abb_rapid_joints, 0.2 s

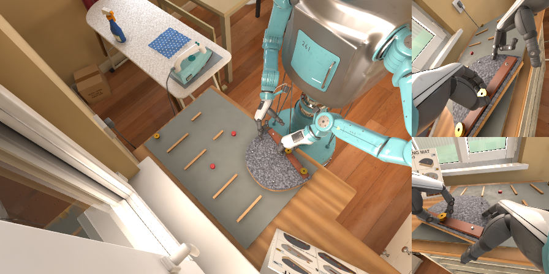R joints 4 13 -44 116 3 -51 66, 361 61 54, -2 72 -70, 100 -2 -5, 72, tips 15 -12 123, 16 107 123, 6 44 75. L joints 88 55 -124 134 14 -56 85, 371 173 69, 0 1 -100, -91 41 1, 17, tips 16 -31 124, 24 -61 124, 5 -65 125. Torso joints 302. Base. Camera 795 418 1043, -17 -45 -88, -83 55 -12
T_ROB_R: MoveAbsJ [4.0,12.5,-44.2,116.0,3.3,-50.7,66.2], vmax, fine, tool0;
T_ROB_R: g_MoveTo 72.1;
T_ROB_R: Set_thumb [15.4,-12.0,123.1];
T_ROB_R: Set_index [16.0,106.6,123.4];
T_ROB_R: Set_middle [6.1,43.7,74.6];
T_ROB_L: MoveAbsJ [87.7,55.2,-123.5,134.1,14.1,-56.1,84.5], vmax, fine, tool0;
T_ROB_L: g_MoveTo 17.4;
T_ROB_L: Set_thumb [15.7,-30.6,123.7];
T_ROB_L: Set_index [23.6,-61.4,124.0];
T_ROB_L: Set_middle [5.5,-64.6,124.5];
Set_torso [301.9];
Set_base [0.0,0.0,0.0];

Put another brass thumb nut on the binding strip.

T_ROB_R: MoveAbsJ [4.5,12.4,-44.1,115.4,4.2,-51.7,66.3], vmax, fine, tool0;
T_ROB_R: g_MoveTo 71.5;
T_ROB_R: Set_thumb [15.0,-11.8,122.9];
T_ROB_R: Set_index [11.7,104.4,123.5];
T_ROB_R: Set_middle [5.8,43.4,75.3];
T_ROB_L: MoveAbsJ [97.0,57.7,-131.0,127.5,27.4,-29.6,53.5], vmax, fine, tool0;
T_ROB_L: g_MoveTo 2.8;
T_ROB_L: Set_thumb [14.4,-47.0,118.1];
T_ROB_L: Set_index [22.5,-57.3,123.1];
T_ROB_L: Set_middle [5.6,-53.9,120.8];
Set_torso [300.9];
Set_base [0.1,-0.2,0.0];
